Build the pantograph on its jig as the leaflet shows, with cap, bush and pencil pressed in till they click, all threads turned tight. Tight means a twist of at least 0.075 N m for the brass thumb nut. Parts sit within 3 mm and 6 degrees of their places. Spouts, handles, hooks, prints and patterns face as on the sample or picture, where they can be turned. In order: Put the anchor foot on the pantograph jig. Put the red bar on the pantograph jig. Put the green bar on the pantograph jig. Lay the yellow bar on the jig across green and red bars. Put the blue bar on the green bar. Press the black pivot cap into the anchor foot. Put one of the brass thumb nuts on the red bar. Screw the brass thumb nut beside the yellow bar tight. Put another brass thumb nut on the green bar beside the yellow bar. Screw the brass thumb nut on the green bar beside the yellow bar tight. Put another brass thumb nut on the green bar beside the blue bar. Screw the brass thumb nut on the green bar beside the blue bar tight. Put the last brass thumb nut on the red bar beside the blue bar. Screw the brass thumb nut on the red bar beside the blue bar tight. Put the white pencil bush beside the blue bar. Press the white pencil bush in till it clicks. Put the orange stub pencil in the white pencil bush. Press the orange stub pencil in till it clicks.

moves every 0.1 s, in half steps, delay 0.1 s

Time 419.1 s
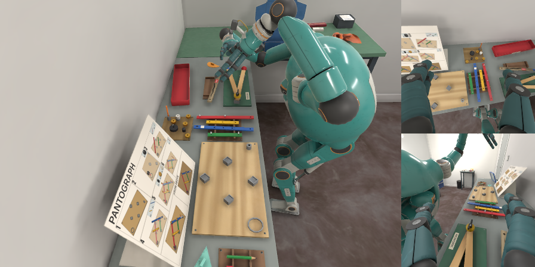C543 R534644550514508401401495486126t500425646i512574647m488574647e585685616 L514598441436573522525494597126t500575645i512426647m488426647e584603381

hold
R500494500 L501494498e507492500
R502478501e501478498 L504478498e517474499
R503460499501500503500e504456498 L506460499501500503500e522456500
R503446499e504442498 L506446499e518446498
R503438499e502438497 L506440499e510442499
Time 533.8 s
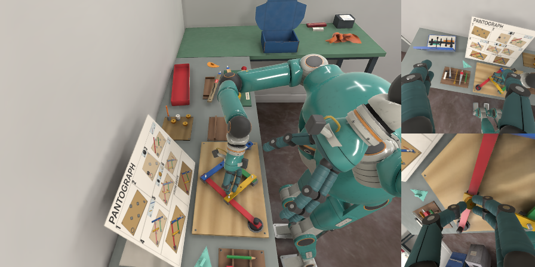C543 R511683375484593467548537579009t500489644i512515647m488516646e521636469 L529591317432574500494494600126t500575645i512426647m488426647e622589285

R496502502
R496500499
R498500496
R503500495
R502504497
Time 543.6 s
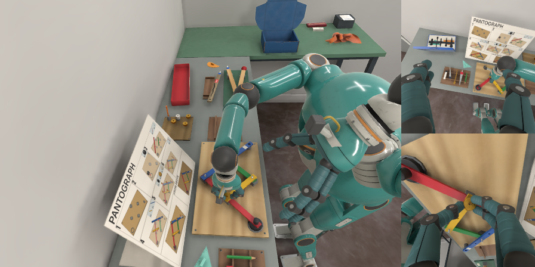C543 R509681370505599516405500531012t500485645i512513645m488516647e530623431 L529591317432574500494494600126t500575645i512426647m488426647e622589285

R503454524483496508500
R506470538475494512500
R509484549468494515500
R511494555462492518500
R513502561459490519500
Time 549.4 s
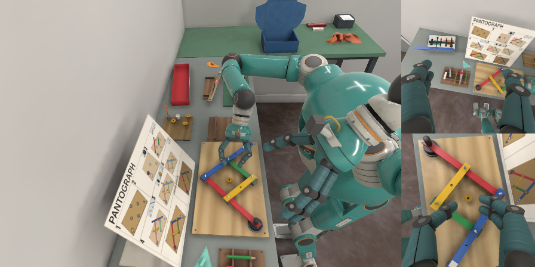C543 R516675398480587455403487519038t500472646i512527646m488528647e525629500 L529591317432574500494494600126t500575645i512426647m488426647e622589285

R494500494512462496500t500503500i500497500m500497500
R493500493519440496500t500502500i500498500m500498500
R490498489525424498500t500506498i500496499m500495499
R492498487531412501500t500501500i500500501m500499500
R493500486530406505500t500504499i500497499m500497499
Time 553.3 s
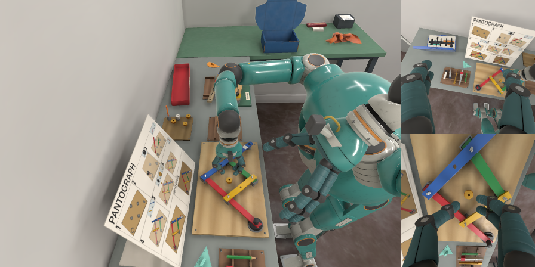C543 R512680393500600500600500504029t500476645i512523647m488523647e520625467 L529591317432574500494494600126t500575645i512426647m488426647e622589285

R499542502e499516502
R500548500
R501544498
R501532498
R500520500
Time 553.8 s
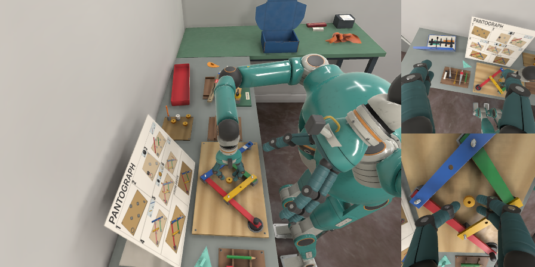C543 R512691393500600500600500504029t500476645i512523647m488523647e520630467 L529591317432574500494494600126t500575645i512426647m488426647e622589285

hold
hold
Rt500504500i500495500m500495500
Rt500505500
Rt500505500i500494500m500494500
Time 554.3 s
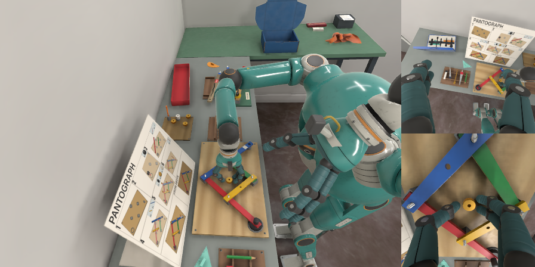C543 R512693393500600500600500504025t500478645i512521647m488521647e520631468 L529591317432574500494494600126t500575645i512426647m488426647e622589285

Rt500505500i500494500m500494500
Rt500505500i500494500m500494500
Rt500499500i500494500m500499500
Rt500503499i500498499m500497499
Rt500508497i500496498m500494498
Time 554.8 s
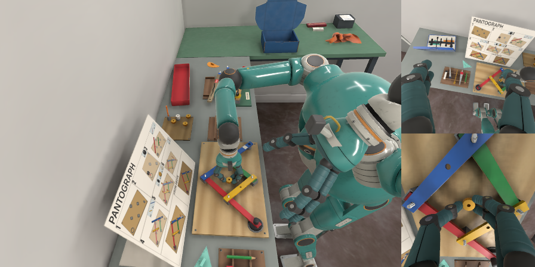C543 R512693393500600500600500504017t500481646i512514648m488517647e520631468 L529591317432574500494494600126t500575645i512426647m488426647e622589285

Rt500512496i500494497m500492497
Rt500509497i500495498m500494498
Ri500494498m500493498
Rt500508497
Ri500493498
Rt500509497i500493497m500492497
hold
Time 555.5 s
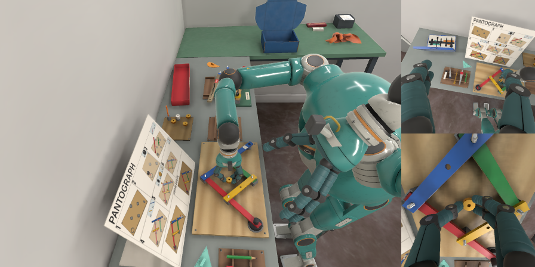C543 R512693393500600500600500504015t500483645i512515647m488516647e520631468 L529591317432574500494494600126t500575645i512426647m488426647e622589285

hold
R500492500t500510496
R500480500500498500500
R499458494500492500500i500493498
R498440484500480500500m500492497
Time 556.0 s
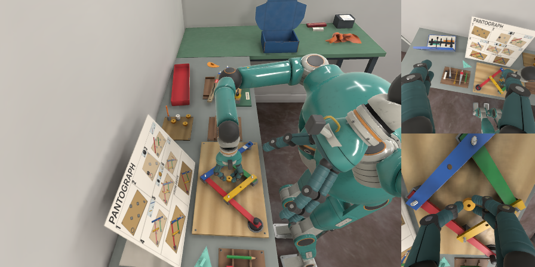C543 R512688393500600500600500507014t500483645i512514646m488515647e520628467 L529591317432574500494494600126t500575645i512426647m488426647e622589285

R497430465499454502500t500510496i500492497
R495430446499428502500t500511496m500491497
R493446431500410500500i500491497e513466425
R492468425500402500500e518476421
R496492437497416501500
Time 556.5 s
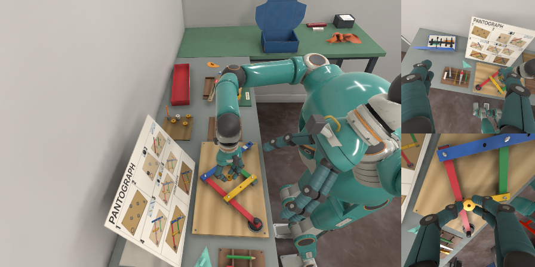C543 R510673378500600501574499567014t500483645i512514647m488515647e523620451 L529591317432574500494494600126t500575645i512426647m488426647e622589285

R498508456497440501500
R497512476499466502500
R498508492
R498504499499498502500
R500502500
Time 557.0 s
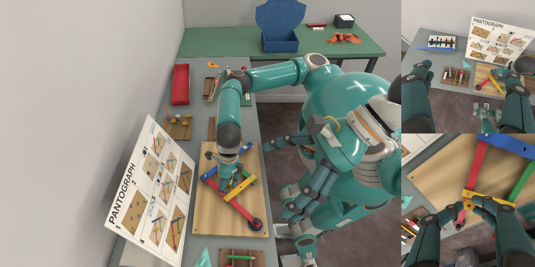C543 R509675372500600500552500586014t500483645i512514647m488515647e525621445 L529591317432574500494494600126t500575645i512426647m488426647e622589285

hold
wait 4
R500502500
R500508500499500502500
R500518500
R499528502499500502500
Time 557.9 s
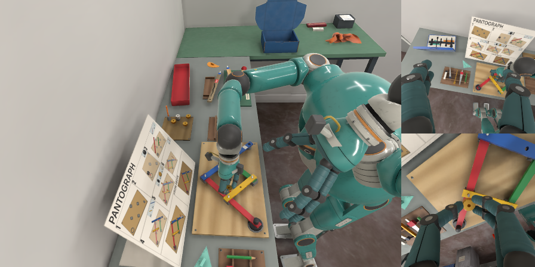C543 R509677372499600500552501586014t500483645i512514647m488515647e524622446 L529591317432574500494494600126t500575645i512426647m488426647e622589285

R500530500499500502500
R500528500
R500520500
R498512499
R499506497
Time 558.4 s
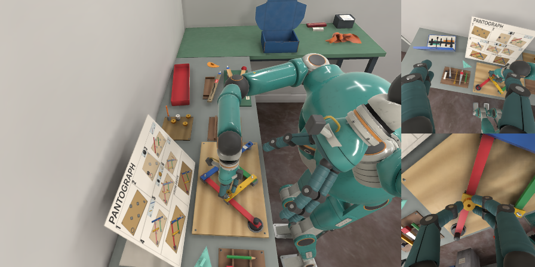C543 R509683372498600499552502586014t500483645i512514647m488515647e524626446 L529591317432574500494494600126t500575645i512426647m488426647e622589285

R502504497
R504502498
R504502501
R502502504
R498502506
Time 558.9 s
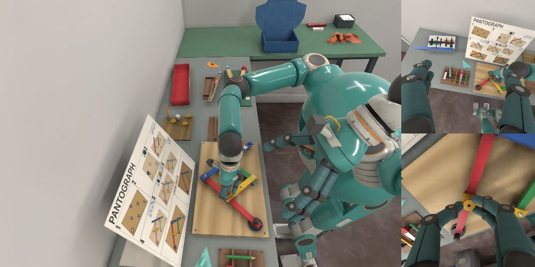C543 R510684372498600499552502586014t500483645i512514647m488515647e524626446 L529591317432574500494494600126t500575645i512426647m488426647e622589285

R496502502
R497500498
R499500497
R501502498
R501504498
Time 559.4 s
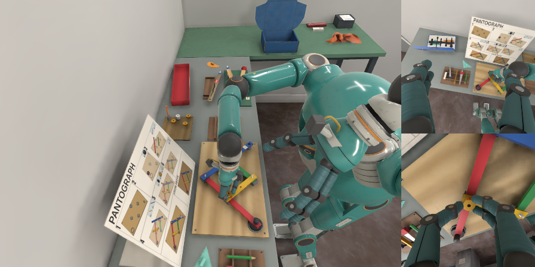C543 R509684372498600499552502586014t500483645i512514647m488515647e524627446 L529591317432574500494494600126t500575645i512426647m488426647e622589285

R500506500
hold
R500504500
R500502500
hold
hold
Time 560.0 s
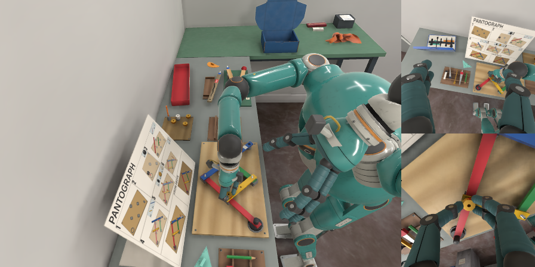C543 R509685372498600499552502586014t500483645i512514647m488515647e524627446 L529591317432574500494494600126t500575645i512426647m488426647e622589285

R500502500500528500500
R500502500500560500500e500494500
R500502500502588501500
R499502502501608503500
R500502500501616503500
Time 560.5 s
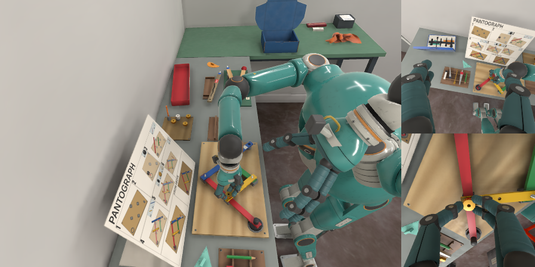C543 R509685372496600500591503541014t500483645i512514647m488515647e524627445 L529591317432574500494494600126t500575645i512426647m488426647e622589285

R502502501500618500500e501498496
R500502500500618500500
R500502500502618501500
R500502500502618501500
R502502501501618503500e502500497
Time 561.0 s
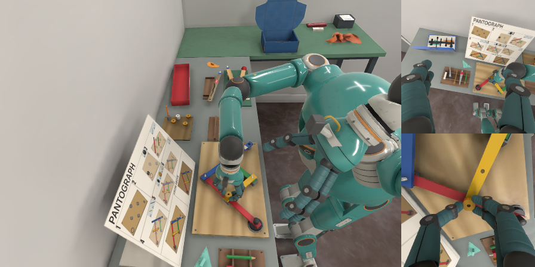C543 R509685372497600504579505438014t500483645i512514647m488515647e525627444 L529591317432574500494494600126t500575645i512426647m488426647e622589285

R500502500501618503500
R500502500500618500500
R500502500500618500500e501502498
R500502500502614501500t500509497i500494498m500494498
R500502500502598501500t500503499i500498499m500498499
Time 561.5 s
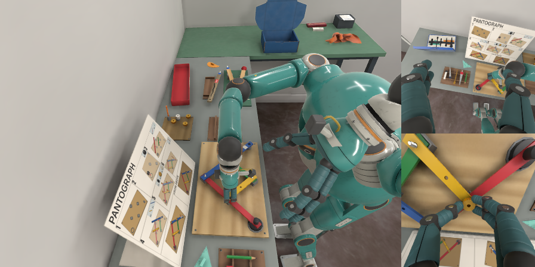C543 R510685372499600505482505402014t500483646i512514647m488515647e525627443 L529591317432574500494494600126t500575645i512426647m488426647e622589285

R500502500500576500500t500499500i500501500m500501500
R500502500500542500500t500498500i500502500m500502500
R500502500500516500500t500497500i500503500m500503500
R500500500t500496500i500504500m500504500
Rt500495500i500507500m500506500
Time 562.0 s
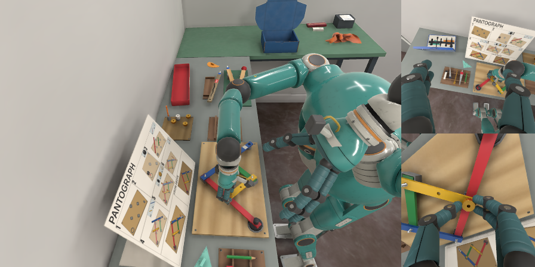C543 R510686372501600504448504415021t500479646i512517647m488518647e525628443 L529591317432574500494494600126t500575645i512426647m488426647e622589285

Rt500497500i500505500m500504500
hold
hold
hold
R502496501496466502500
R503494502493428503500e493492517
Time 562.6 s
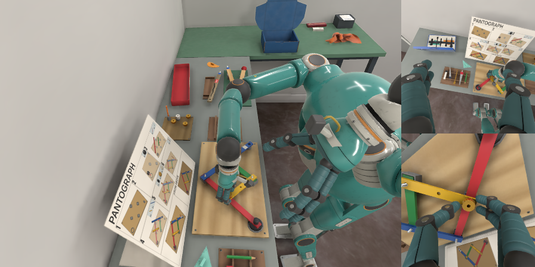C543 R510685372500600503457503410028t500476646i512522647m488522647e525628444 L529591317432574500494494600126t500575645i512426647m488426647e622589285

R501496503494404501500
R499498502498390499500
R497500501498384499500e499496502
R498500499500382500500
R498498499500382500500
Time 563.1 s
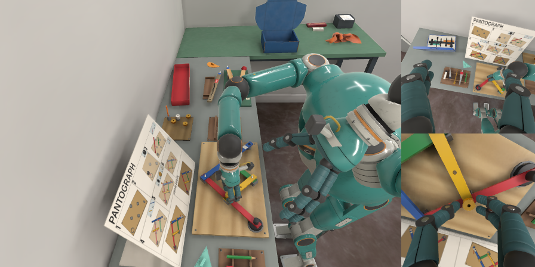C543 R510685373498600501552502415028t500476646i512522647m488522647e524627446 L529591317432574500494494600126t500575645i512426647m488426647e622589285

R498500499500382500500
R497500498500382500500e501498498
R499500497500382500500
R499500497500382500500
R499502497500382500500e501496498
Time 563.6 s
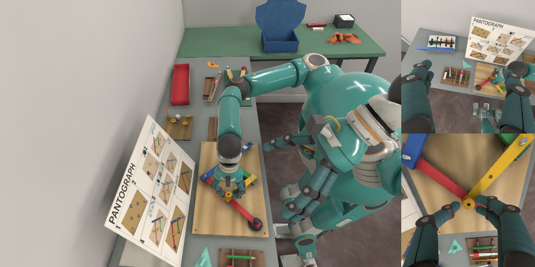C543 R509685372498600501600502507028t500476646i512522647m488522647e525627445 L529591317432574500494494600126t500575645i512426647m488426647e622589285

R499500497500382500500
R499500497500384500500
R501500498500398500500
R501500498500416500500t500505500i500496500m500496500
R503500499500444500500t500506500i500495500m500495500
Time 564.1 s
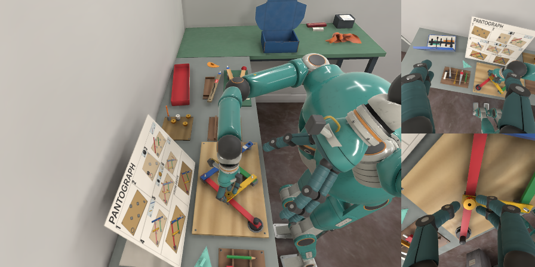C543 R509685371498600501550500587027t500477646i512521647m488521647e525627444 L529591317432574500494494600126t500575645i512426647m488426647e622589285

R503500499500474500500t500506500i500495500m500495500
R500500500500496500500t500506500i500495500m500495500e500492500
R498500499500510500500t500506500i500498500m500495500
R497500501500532500500t500502500m500499500
R499500502500554500500t500504498i500496499m500497499
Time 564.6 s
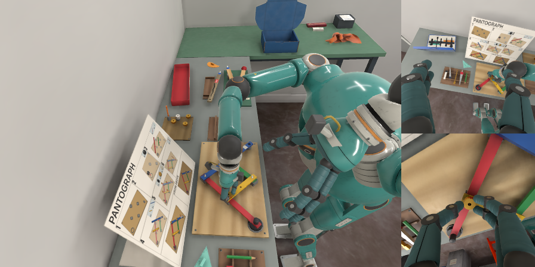C543 R509685371498600501550500587016t500484647i512518647m488517647e525626444 L529591317432574500494494600126t500575645i512426647m488426647e622589285

R499500502500582500500t500507496i500493497m500494497
R499502502500604500500t500510496i500492497m500493497
R501500503500614500500t500509496e499498502
R501500503500618500500i500494498
R501500503500618500500
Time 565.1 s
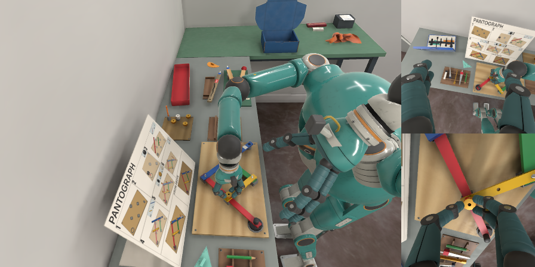C543 R509685372498600501599501512014t500485645i512516646m488516646e525627445 L529591317432574500494494600126t500575645i512426647m488426647e622589285

R501500503500618500500e499498502
R501500503500618500500
R502500501500618500500
R502500501500618500500
R504500501500618500500e499498502
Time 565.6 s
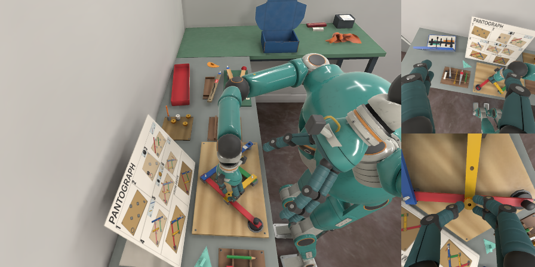C543 R509685373498600501556502417014t500484645i512516646m488516646e524628445 L529591317432574500494494600126t500575645i512426647m488426647e622589285

R504500501500618500500
R503500499500618500500
R503500499500618500500
R503500499500616500500e500498500
R502500497500618500500
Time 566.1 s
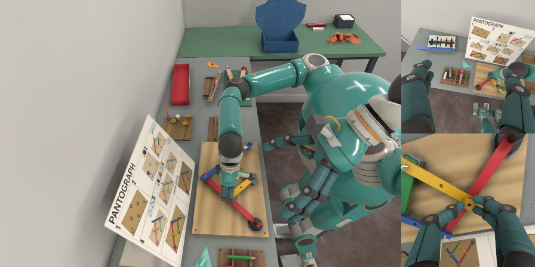C543 R510685373498600501453500412014t500484645i512516646m488516646e524628446 L529591317432574500494494600126t500575645i512426647m488426647e622589285

R502500497500618500500
R502500497500618500500
R499500497500618500500e501498498
R499500497500618500500
R499500497500618500500
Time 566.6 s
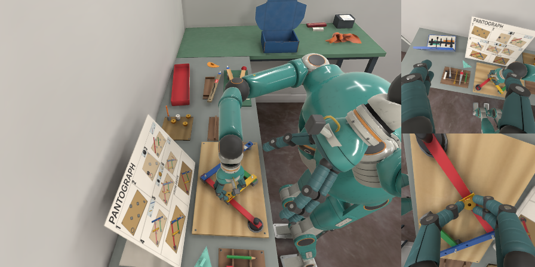C543 R510685372498600501400498501014t500485645i512516646m488516646e525628445 L529591317432574500494494600126t500575645i512426647m488426647e622589285

R499500497500618500500
R497500498500618500500e501498498
R497500498500616500500
R497500498500614500500
R498500499500596500500
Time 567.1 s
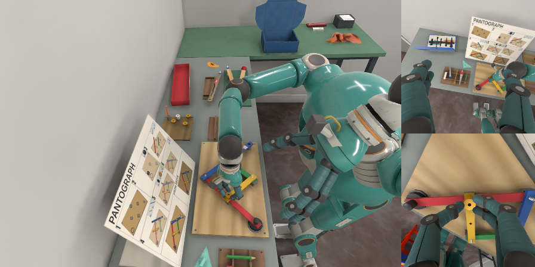C543 R510685371499600501454499589014t500485645i512516646m488516646e525629444 L529591317432574500494494600126t500575645i512426647m488426647e622589285

R497500501502570501500
R497500501502538501500
hold
hold
R500500500500498500500t500506498i500495499m500495499
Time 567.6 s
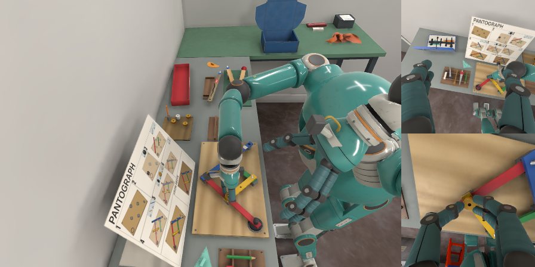C543 R510685371499600501485498599014t500484645i512516646m488516646e525630444 L529591317432574500494494600126t500575645i512426647m488426647e622589285

R500500500500492500500t500502499i500498499m500498499
R500500500500472500500t500499500i500501500m500501500e499492502
R500500500500446500500t500498500i500502500m500502500
R502500501498418499500t500497500i500503500m500503500
R502500501498396499500t500496500i500504500m500504500
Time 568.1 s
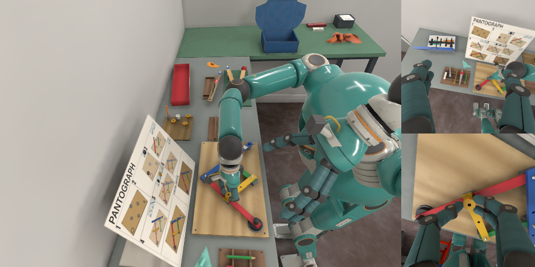C543 R510685371499600501449498586019t500482646i512519647m488518647e525629444 L529591317432574500494494600126t500575645i512426647m488426647e622589285

R502500501500384500500t500495500i500504500m500505500e499494502
R502500501500382500500
R502500501500382500500i500501500m500502500
R502500501500382500500
R501500503500382500500e499494504
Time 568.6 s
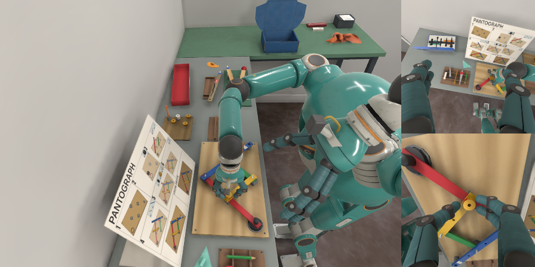C543 R510685372498600501400498496028t500477646i512522647m488523647e525629445 L529591317432574500494494600126t500575645i512426647m488426647e622589285

R501500503500382500500
R499500502500382500500
R499502502501384498500
R498500503501384498500e500494500
R499500502498382499500
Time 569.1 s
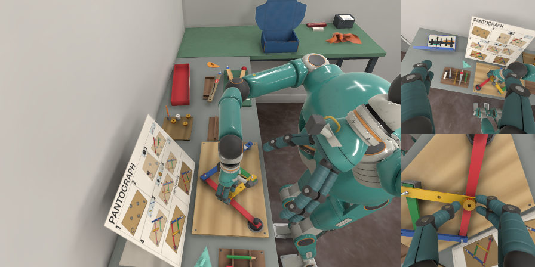C543 R510685372499600502457501410028t500477646i512522647m488523647e524628445 L529591317432574500494494600126t500575645i512426647m488426647e622589285

R497498501498382499500
R497500501500382500500
R497500501500382500500e500494500
R498500499500382500500
R497500498500382500500
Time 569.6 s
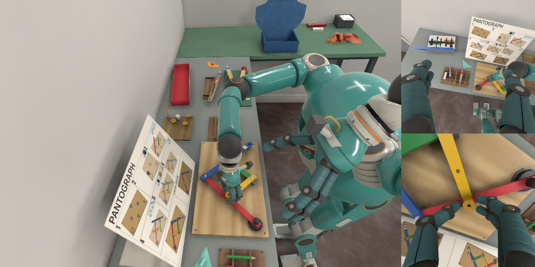C543 R509685373499600501561502421028t500477646i512522647m488523647e524627445 L529591317432574500494494600126t500575645i512426647m488426647e622589285

R498500499500382500500
R498500499500382500500e501494498
R499500497500384500500
R499500497500382500500
R501502498498382499500
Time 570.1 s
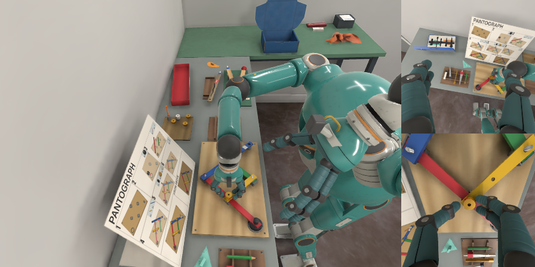C543 R509685372499600501599501517028t500477646i512522647m488523647e525627445 L529591317432574500494494600126t500575645i512426647m488426647e622589285

R499500497498382499500e500496500
R501500498500386500500
R501498498500404500500
R502500497500430500500t500504500i500496500m500496500
R501500498500458500500t500505500i500495500m500495500
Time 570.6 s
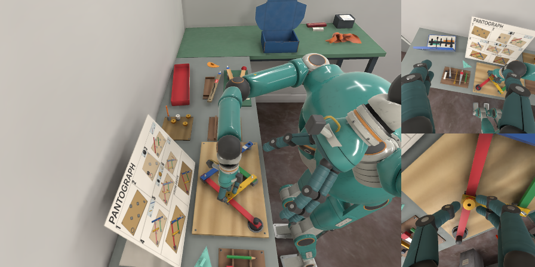C543 R509685371499600501546499589027t500478646i512521647m488522647e525627444 L529591317432574500494494600126t500575645i512426647m488426647e622589285

R500500500500480500500t500505500i500495500m500495500
R500500500500498500500t500505500i500495500m500495500
R500500500500510500500t500505500i500495500m500495500
R500500500500530500500t500503500i500499500m500499500
R499500502500554500500t500503499i500497499m500498499e499496502
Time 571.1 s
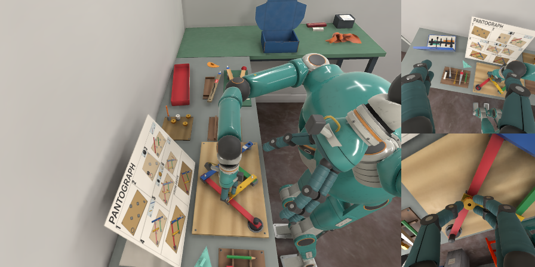C543 R509685371499600501548499588016t500483646i512517647m488517647e525627444 L529591317432574500494494600126t500575645i512426647m488426647e622589285

R499502502500584500500t500506497i500495498m500495498
R499500502500606500500t500509496i500493497m500493497
R499500502500614500500e499498502
R501500503502616501500i500492498m500493498
R501500503502618501500
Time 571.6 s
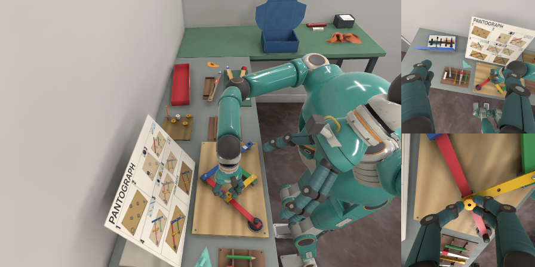C543 R509685372499600501599501514014t500484645i512516647m488516646e525627445 L529591317432574500494494600126t500575645i512426647m488426647e622589285

R501500503500618500500
R501500503500618500500e498498503
R501500503500618500500
R502500501500618500500
R502500501500618500500
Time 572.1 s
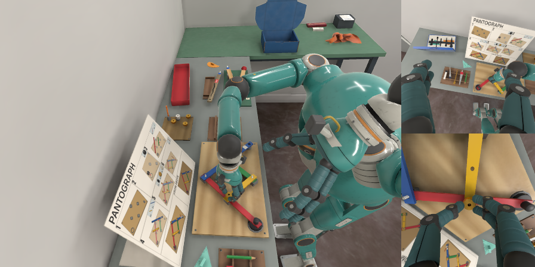C543 R510685373499600501558501418014t500484645i512516647m488516646e524627446 L529591317432574500494494600126t500575645i512426647m488426647e622589285

R503500499500618500500e501498498
R503500499500618500500
R503500499500618500500
R503502499500618500500
R504500498500616500500e499498497
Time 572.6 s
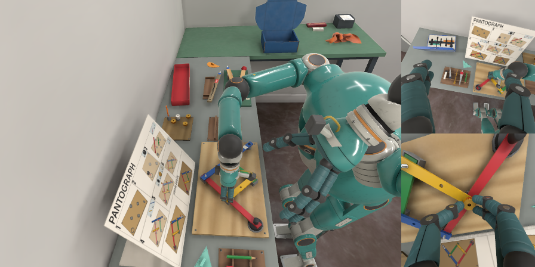C543 R510685372498600501454500411014t500484645i512515647m488516647e524628446 L529591317432574500494494600126t500575645i512426647m488426647e622589285

R502500497500618500500
R501500498500618500500
R499500497500618500500
R499500497500618500500e502498494
R499500497500618500500
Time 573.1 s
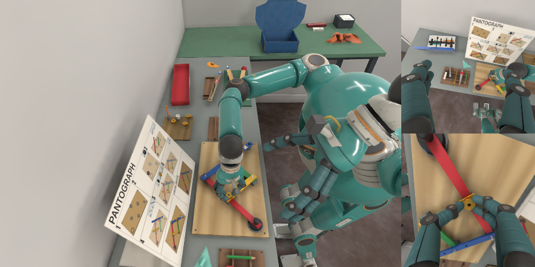C543 R510685372498600501400498500014t500484645i512515647m488516646e525628445 L529591317432574500494494600126t500575645i512426647m488426647e622589285

R499500497500616500500
R498502499500618500500
R497500498500618500500e501498496
R497500498500614500500
R498500499500594500500
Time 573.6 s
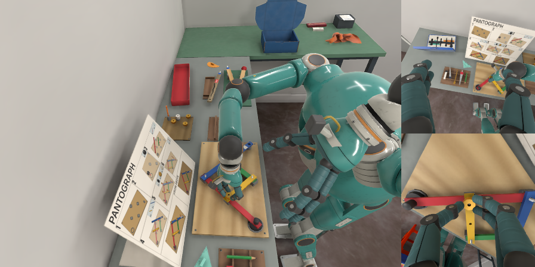C543 R510685371499600501453498588014t500484645i512515647m488516646e525629444 L529591317432574500494494600126t500575645i512426647m488426647e622589285

R497500501500568500500
R498500499500538500500
hold
hold
hold
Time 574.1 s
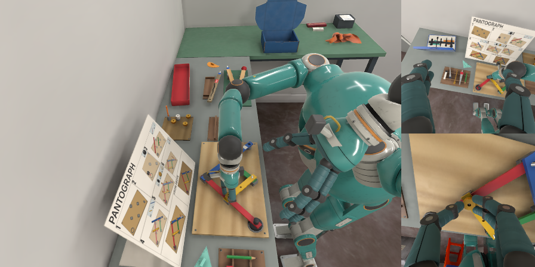C543 R510685371499600501483499599014t500484645i512515647m488516646e525629444 L529591317432574500494494600126t500575645i512426647m488426647e622589285

R500502500500498500500t500504498i500496498m500497499
R500502500500492500500t500499500i500499500m500499500
R500500500500474500500t500499500i500501500m500502500
R500500500500450500500t500498500i500503500m500503500
R500500500500420500500t500497500i500504500m500504500e499492502
R502500501500396500500t500494500i500506500m500506500
